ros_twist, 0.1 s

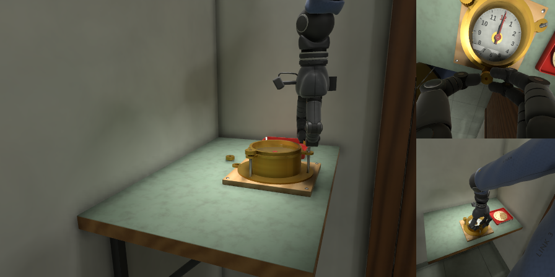R 625 -72 91, 0 0 -100, 85 -52 0, 14, tips 0 -20 158, 15 17 160, -15 16 160. Base. Camera 41 374 279, 92 -31 -23, -33 -94 -3

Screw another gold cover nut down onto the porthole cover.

twist: {linear: {x: 0.000, y: 0.002, z: -0.006}, angular: {x: 0.00, y: 0.00, z: 0.00}}
gripper: {position: 0.000}
thumb: {thumb_x: 0.000, thumb_y: 0.000, thumb_z: 0.000}
index: {index_x: 0.000, index_y: 0.000, index_z: 0.000}
middle: {middle_x: 0.000, middle_y: 0.000, middle_z: 0.000}
cmd_vel: {linear: {x: 0.000, y: 0.000}, angular: {z: 0.00}}
